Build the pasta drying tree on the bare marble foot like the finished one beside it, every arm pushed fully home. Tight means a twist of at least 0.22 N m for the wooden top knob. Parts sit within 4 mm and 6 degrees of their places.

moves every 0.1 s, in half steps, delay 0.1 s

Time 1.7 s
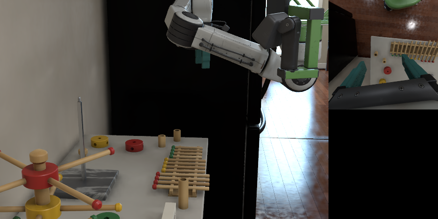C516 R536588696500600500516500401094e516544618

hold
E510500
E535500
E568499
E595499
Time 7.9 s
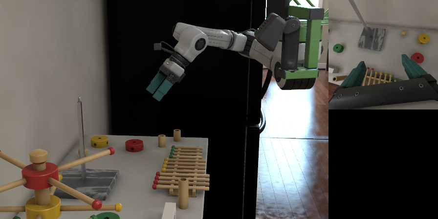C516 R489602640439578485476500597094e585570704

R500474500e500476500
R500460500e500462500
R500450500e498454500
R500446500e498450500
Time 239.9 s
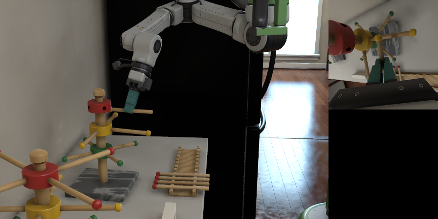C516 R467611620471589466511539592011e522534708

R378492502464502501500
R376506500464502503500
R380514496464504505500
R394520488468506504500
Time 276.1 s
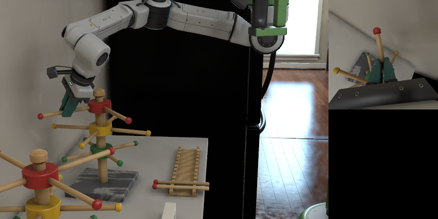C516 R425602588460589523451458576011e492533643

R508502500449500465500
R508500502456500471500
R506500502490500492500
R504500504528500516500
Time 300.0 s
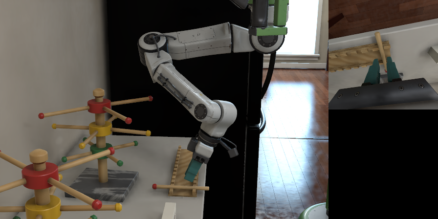C516 R518656589459591505489500401022e491563638

hold
R498504500
R494510500
R490522502
R486532504
R484536502
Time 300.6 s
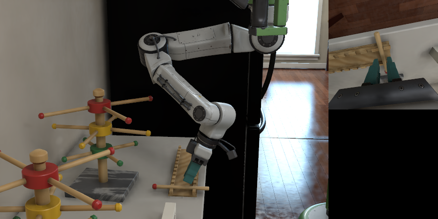C516 R517659589459591505489500401022e491564638

R484534502498500500478
R488524502
R494514500
R498506500
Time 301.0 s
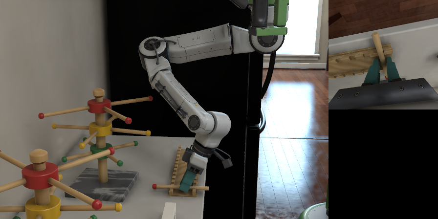C516 R513666589459591504489500401022e492567640

hold
hold
hold
R504492500
R508482500
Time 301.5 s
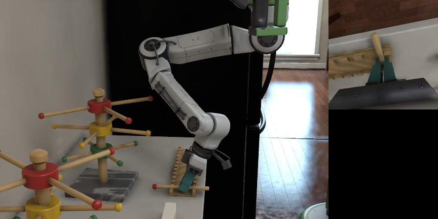C516 R513667589459591504489500401011e492567640

R516462498
R524442498
R532420495
R530404498502502500500
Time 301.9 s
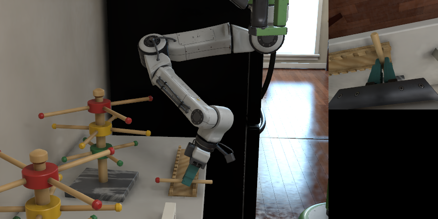C516 R517657589459591504489500401011e491561638

R520388500502504502500e496438498
R506378502502506502500
R490372506502510502500
R474372508502512502500
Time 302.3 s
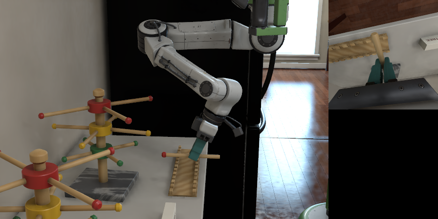C516 R520633589459591506486500401011e491545640

R460378511502514504500
R450388515502516504500e519420560
R440404517500518502500
R432420521498520502500
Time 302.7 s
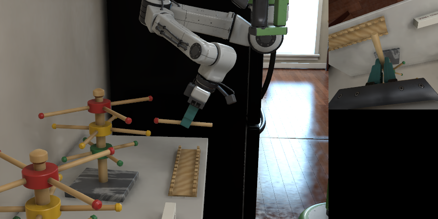C516 R512608592458590511476501403011e494527652

R420440529498524502500
R411454535498526502500
R401460544498530500500
R395460550498534500500
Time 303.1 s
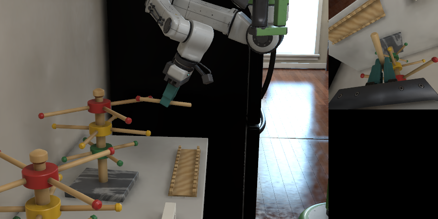C516 R495596598460590517459499409011e500521667

R389464556498536498500
R389468558500536496500
R389476560498532496500
R391486562496528496500
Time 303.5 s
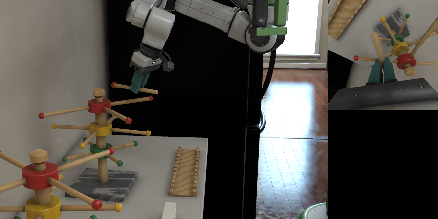C516 R474589608467591525439500421011e503520674

R391498566496526498500
R393506562498526500500
R401514558500522502500
R413522547502518502500
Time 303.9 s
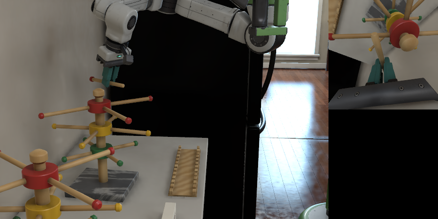C516 R448588623476593529423500437011e502525677

R431532535504514504500
R446540519504510504500
R462548507504506502500
R474546496502504502500
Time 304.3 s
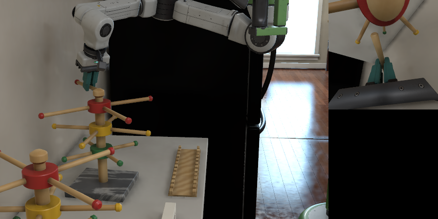C516 R435595630478592533417500444011e500529674

R486536492
R494520494
R498510498
hold
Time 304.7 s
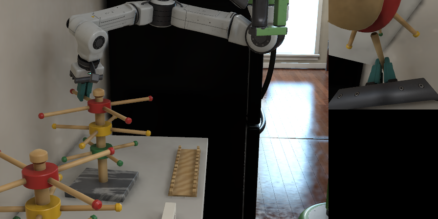C516 R432602629478591534416500446011e497534671

hold
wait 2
R502498496
R504498494
R508498490
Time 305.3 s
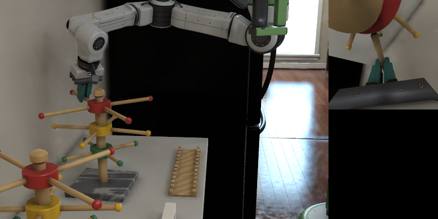C516 R432603629478591534416500446011e497534670

R508500488
R508500488
R506500492498500502500
R504502490486498518500e515506540
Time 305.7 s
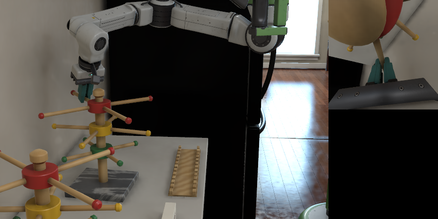C516 R433602627477591534416500446011e497534670

R502502490473498536500
R502502490467498549500
R504500488471498542500
R506500488492498508500
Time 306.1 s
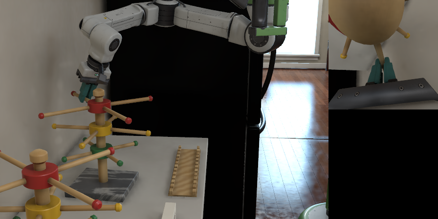C516 R432603626457588521419473448011e502535682

R510502490518496472500
R510500488529496454500
R512500490531498448500
R512500490531500447500
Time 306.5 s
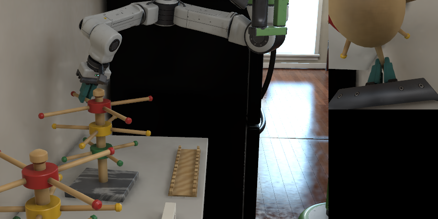C516 R433603626465590527417484446011e500534677

R512500490527500456500
R508500488504500490500
R506500486482498522500
R506498486480498524500
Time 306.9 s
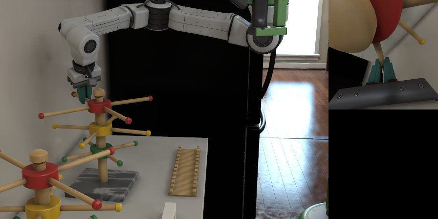C516 R433603626486591539416510446011e496535666

R508498488
hold
hold
R504498488484498520500
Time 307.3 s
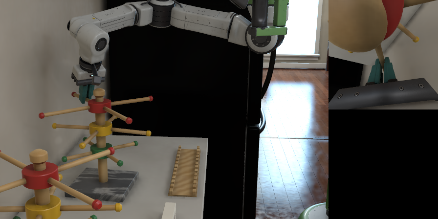C516 R434603626478591534416500446011e497534669

R502498488473498540500e529502574
R504498488465498549500
R504498488469498541500
R508498488492496508500
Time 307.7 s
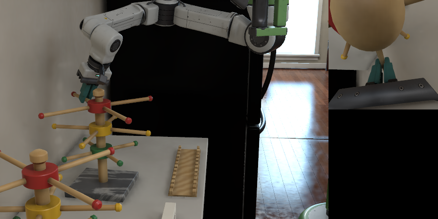C516 R433603625457588521419473448011e502534681

R510500490516496472500
R510500490527498452500
R512498490531498448500
R512498490531498448500
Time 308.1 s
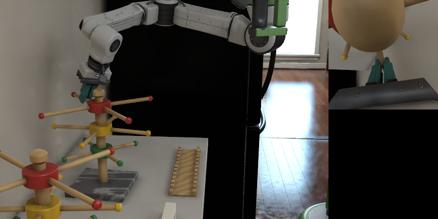C516 R433603625470591529417490446011e498534671

R510498490525500456500
R508498488504500488500
R506498488480500526500
R504498488469498545500
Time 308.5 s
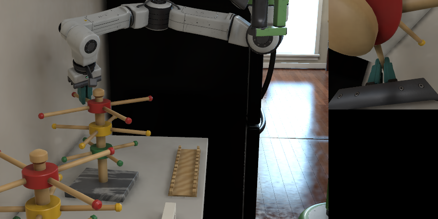C516 R434603625486591540416510446011e496534666

R504498486465498549500
R504498486465498549500
R506498486469496543500e533508571
R508498488492496508500
